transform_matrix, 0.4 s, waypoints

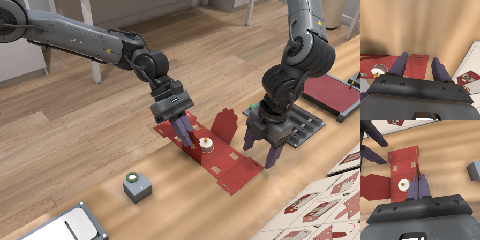R 323 -37 856, 72 2 -70, 1 -100 -2, 5. L 455 88 836, 1 -5 -100, 100 -8 1, 64. Base. Camera 712 -428 1411, -55 51 -66, 65 76 4
right matrix: 0.698 0.015 0.716 0.323 -0.003 -1.000 0.023 -0.037 0.716 -0.018 -0.698 0.856; gripper: 0.005
left matrix: 0.076 0.997 0.008 0.455 0.996 -0.075 -0.048 0.088 -0.047 0.012 -0.999 0.836; gripper: 0.064
base: 0.000 0.000 0.000

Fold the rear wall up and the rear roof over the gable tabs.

right matrix: 0.705 0.023 0.709 0.322 0.010 -1.000 0.023 -0.040 0.709 -0.009 -0.705 0.849; gripper: 0.001
left matrix: -0.021 0.999 -0.037 0.454 1.000 0.021 0.000 0.086 0.001 -0.037 -0.999 0.820
